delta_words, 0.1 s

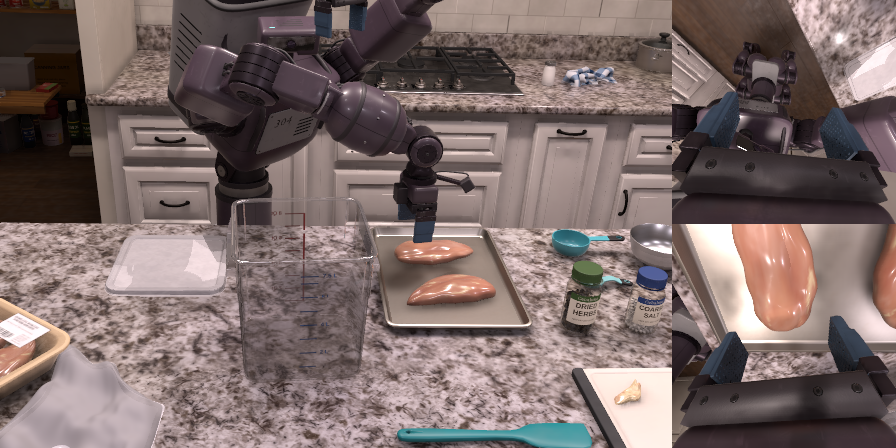R 187 703 1392, -1 100 0, 22 0 -97, 94. L 21 348 1606, 0 100 0, -68 0 -74, 94. Camera 782, 1 45 89, 100 -3 0

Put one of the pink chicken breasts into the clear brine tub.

R down 28 tipaway 0 L right 0
